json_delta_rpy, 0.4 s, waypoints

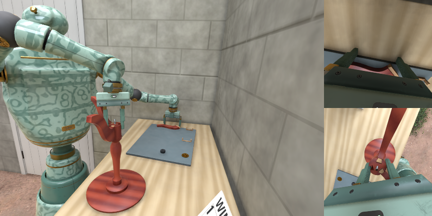R 495 48 271, 22 -11 -97, -44 -90 0, 42. L 221 718 13, 0 0 -100, 87 48 0, 110. Base. Camera 993 -247 505, -65 71 -27, 73 69 4

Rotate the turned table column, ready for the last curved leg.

{"right": {"position": {"x": 0.3, "y": 0.0, "z": -5.9}, "rotation": {"roll": 0.5, "pitch": -0.1, "yaw": -9.6}, "grip": 0.30}, "left": {"position": {"x": 2.8, "y": -24.8, "z": 0.0}, "rotation": {"roll": -0.3, "pitch": 0.3, "yaw": 1.8}}, "base": {"forward": 0.0, "left": 0.1, "turn_left": 0.0}}
